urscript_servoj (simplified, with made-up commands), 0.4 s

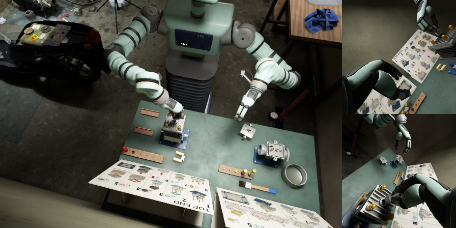R joints 101 38 -54 74 129 -91 5, 569 11 243, 1 -1 -100, 18 98 0, 2, tips 13 30 104, 20 47 105, 5 44 105. L joints 39 64 7 132 85 -93 61, 509 260 241, 41 -13 -90, -86 26 -43, 37, tips 12 -14 105, 17 -64 105, 4 -64 106. Torso joints 181. Base. Camera 933 93 969, -45 -12 -89, -24 97 -1
right: servoj([1.7613, 0.6713, -0.9399, 1.2858, 2.2555, -1.5833, 0.0842])
right: rq_move(247)
right: set_thumb([0.013, 0.030, 0.104])
right: set_index([0.020, 0.047, 0.105])
right: set_middle([0.005, 0.044, 0.105])
left: servoj([0.6862, 1.1250, 0.1163, 2.2990, 1.4872, -1.6252, 1.0580])
left: rq_move(137)
left: set_thumb([0.012, -0.014, 0.105])
left: set_index([0.017, -0.064, 0.105])
left: set_middle([0.004, -0.064, 0.106])
set_torso([0.181])
set_base([0.000, 0.000, 0.0000])

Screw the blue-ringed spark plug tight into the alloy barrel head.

right: servoj([1.7459, 0.6702, -0.9337, 1.2853, 2.2568, -1.5780, 0.0668])
right: rq_move(255)
right: set_thumb([0.013, 0.043, 0.100])
right: set_index([0.019, 0.041, 0.103])
right: set_middle([0.005, 0.038, 0.101])
left: servoj([0.6849, 1.1249, 0.1174, 2.2994, 1.4870, -1.6247, 1.0573])
left: rq_move(138)
left: set_middle([0.004, -0.064, 0.105])
